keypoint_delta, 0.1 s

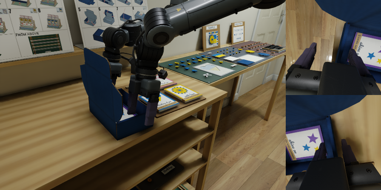R -135 352 743, -17 98 -12, -59 0 81, 42. L 1 346 556, -11 97 -21, -60 10 80, 84. Base. Camera 423, 1 44 90, 100 -3 0

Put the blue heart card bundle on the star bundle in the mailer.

R520470517501500501501500501 L522470516521495473473505536 B500500500
